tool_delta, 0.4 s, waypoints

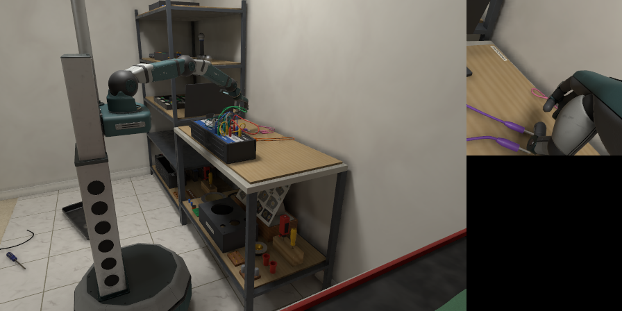R 56 425 1905, -1 99 16, 74 -10 66, 11, tips 17 29 106, 18 65 108, 6 43 74. Base. Camera 1339, 0 35 94, 100 0 0

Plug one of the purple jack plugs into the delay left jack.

R491493566500500500501t500499500i500500500m500500500 B500500500
